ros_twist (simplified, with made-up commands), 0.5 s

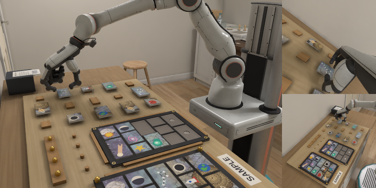R 757 -219 38, 0 0 -100, 100 -4 0, 30, tips 23 31 156, 23 102 158, 9 62 105, -14 57 94, -30 55 85. Base. Camera 910 820 442, -41 -82 -39, -89 45 0

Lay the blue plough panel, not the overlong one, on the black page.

twist: {linear: {x: 0.000, y: 0.001, z: -0.022}, angular: {x: 0.00, y: 0.01, z: 0.00}}
gripper: {position: 0.029}
thumb: {thumb_x: 0.001, thumb_y: 0.003, thumb_z: -0.001}
index: {index_x: 0.002, index_y: -0.002, index_z: -0.002}
middle: {middle_x: 0.000, middle_y: 0.000, middle_z: 0.000}
ring: {ring_x: 0.000, ring_y: 0.000, ring_z: 0.000}
little: {little_x: 0.000, little_y: 0.000, little_z: 0.000}
cmd_vel: {linear: {x: 0.000, y: 0.000}, angular: {z: 0.000}}
